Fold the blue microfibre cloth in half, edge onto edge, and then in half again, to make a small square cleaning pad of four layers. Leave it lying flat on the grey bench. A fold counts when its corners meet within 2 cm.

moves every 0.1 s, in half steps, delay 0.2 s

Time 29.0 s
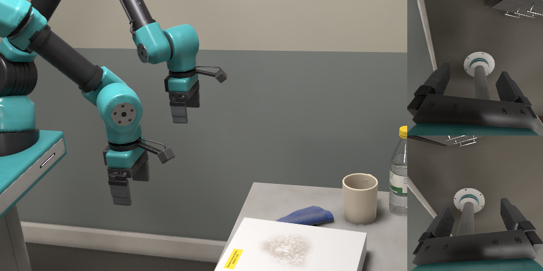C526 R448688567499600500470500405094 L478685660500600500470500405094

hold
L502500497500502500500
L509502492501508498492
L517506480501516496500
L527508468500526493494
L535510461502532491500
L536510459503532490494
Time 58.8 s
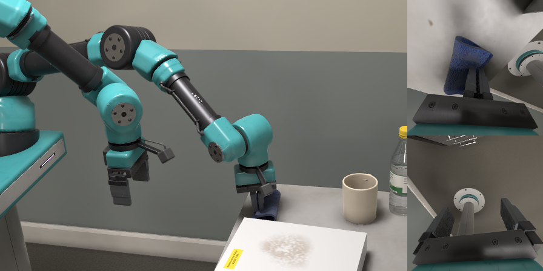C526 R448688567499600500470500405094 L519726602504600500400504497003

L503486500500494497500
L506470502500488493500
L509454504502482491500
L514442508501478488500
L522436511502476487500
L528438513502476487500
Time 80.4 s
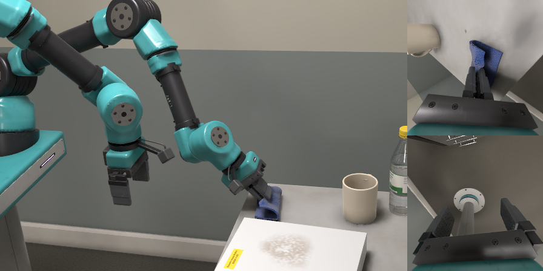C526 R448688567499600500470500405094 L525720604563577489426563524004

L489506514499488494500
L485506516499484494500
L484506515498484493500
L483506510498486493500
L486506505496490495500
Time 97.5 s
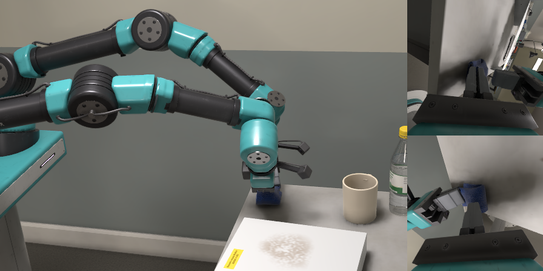C526 R524717608508587549487550414000 L530724620507555417491417444003

R502506504
R502512507
R506518509
R506520509
R504524511
R503526510
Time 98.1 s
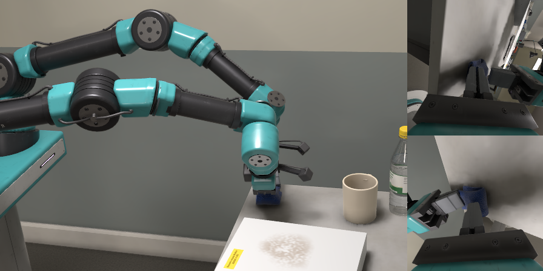C526 R525721610507587549487550414000 L530724620507555417491417444003

R504522505
R502516501 L500500500500500500512
L500496497
R500504500 L499492494
L498492496
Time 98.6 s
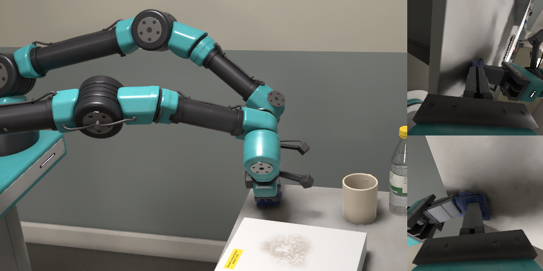C526 R525726612508587550487550414000 L530723620507555417491417444013

L498494499
R500502500
hold
hold
L502492511500500500506
L501484526500500500518
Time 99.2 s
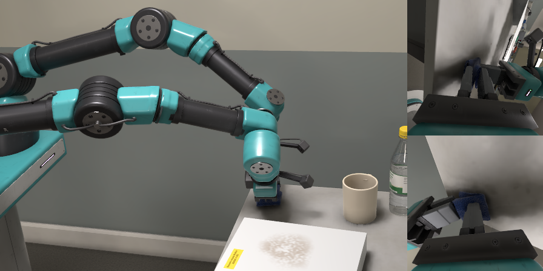C526 R525726612508587550487550414000 L530722620507555417491417444015

L495474534508500499500
R500502500 L485466534517500498522
R498492499 L477458533525500497500
R497482498500500500510 L471458531531500496515
R493464492500500500506 L468458526534500495500
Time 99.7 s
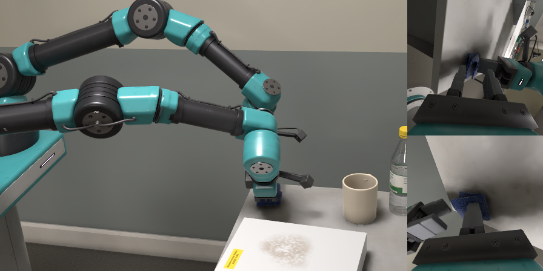C526 R525725612507587550487550414000 L527715627508562422490423438045

R485450486500500500516 L467460523531500496506
R478440476 L474468518522500497500
R472446471500500500519 L484480511514500498500
R467450465 L492490507
R463454462500500500520
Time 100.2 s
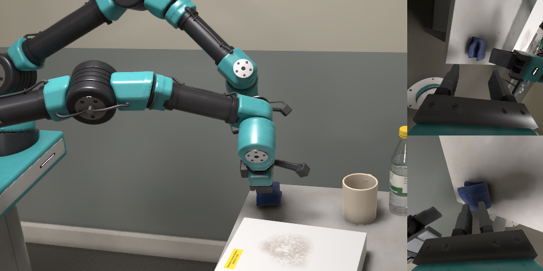C526 R521714608508586550487550414020 L520705634510579440488441420060

R463460462
R465464463499500502509
R473476472
R483486482
R492494491
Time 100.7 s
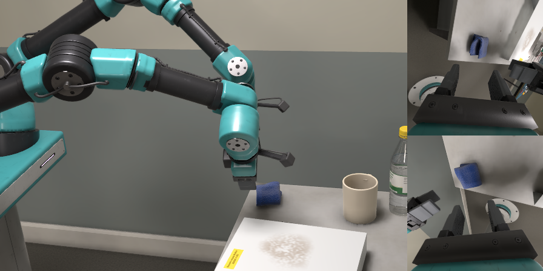C526 R512702598508587549487550414050 L519704634511580441488442419060

hold
hold
R495500494 L502502494506500502497
R489498484 L506502485513498502492
R480494470 L511500473519496504500
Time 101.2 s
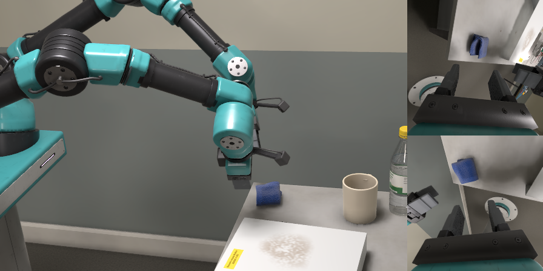C526 R510701596507587549487550414050 L519704634511580441488443419060

R472492461 L515500466526496505493
R468490453 L519502459532496507500
R470492457 L518508456532494507493
R477494467 L517512458532492507500
R484496481 L516516459535492507494
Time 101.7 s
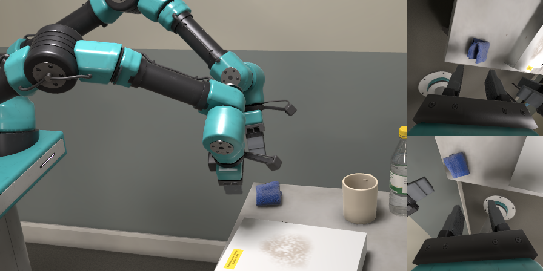C526 R503699586508587549487550414050 L523705625507592462493462408041

R494498491 L513522462534494505500
L511532466532494507500
L508542473528494506500
L503550480519496504500
L501546488510498503500
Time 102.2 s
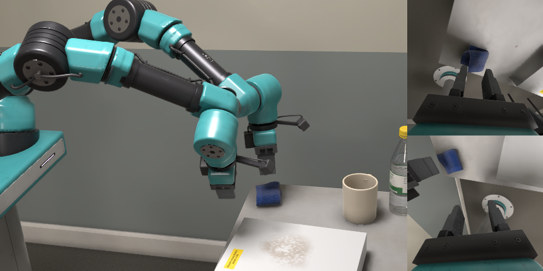C526 R501698582507587549487550414050 L527711615502600493501493400032

L501540496504500501500
L501528498501502498500
L501520498500506500500
L502514501500510500500
L505512504500516500500
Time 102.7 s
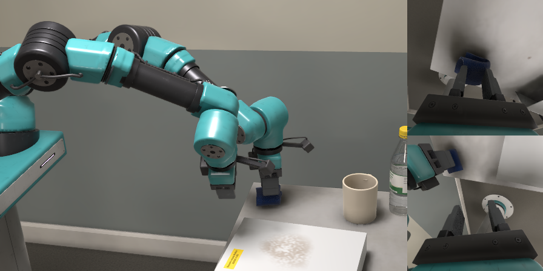C526 R501698583507587549487550414050 L527722613500600500501500400032

L505508504498518499500
L505508504500516500500
L504510501500512500500
L503516500500508500500
L500518500
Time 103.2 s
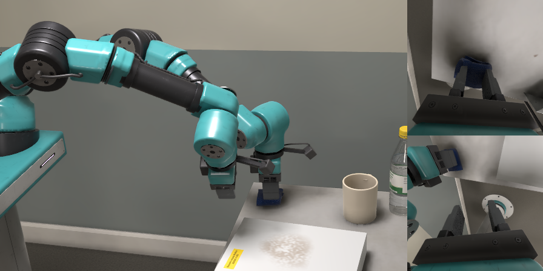C526 R501698583507587549487550414050 L528725613500600500487500401032

L499518502
hold
L499514502
hold
hold
hold
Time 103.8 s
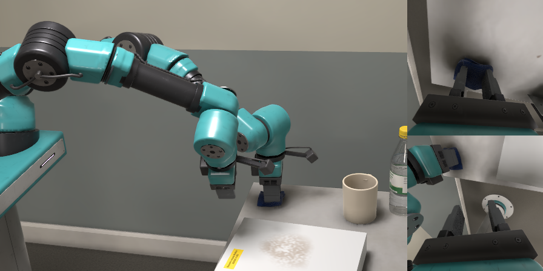C526 R501698583507587549487550414050 L529726613501600500485500401032

L497504500
L496494502500500500503
L495476506
L494456508499500502512
L490444513490500503500
L484448518482500504513
L480452523478500503500
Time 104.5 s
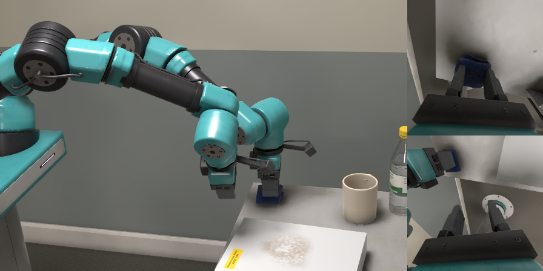C526 R501698583507587549487550414050 L527719615500600499484499401046

L477458523478500503505
L482470521483500502500
L488482513489500502500
L495494506
L499498502499500502500
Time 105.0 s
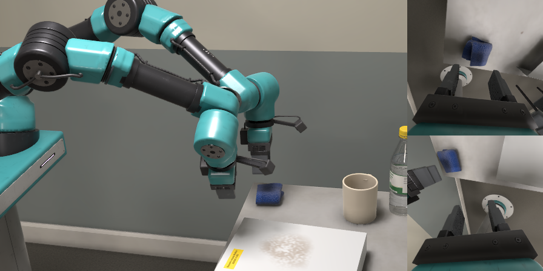C526 R501698583507587549487550414050 L522708620498598481485481403060

hold
L500500500
L500502500500500500504
L502510497503502500500
L503520492506506499509
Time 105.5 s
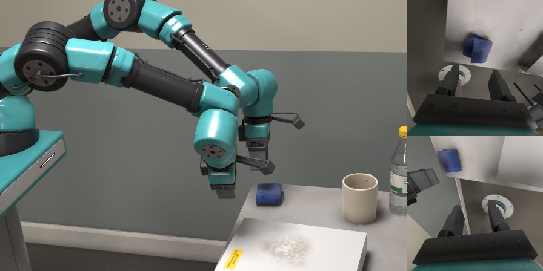C526 R501698583507587549487550414050 L522708621497598479485479403060

L506532489508512499500
L510542487511514498500
L508548489510512497500
L504546491507510498500
L504538495
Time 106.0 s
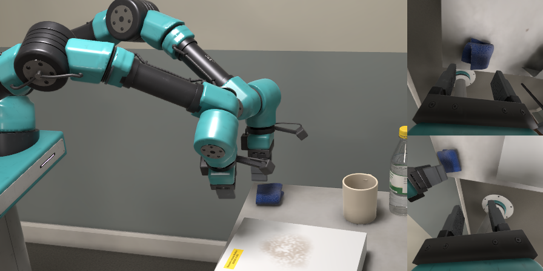C526 R501698583507587549487550414050 L524716618497599487476486404071

L501530498
L500522500
L500518500501500498495
L500510500
L500504500500500500489
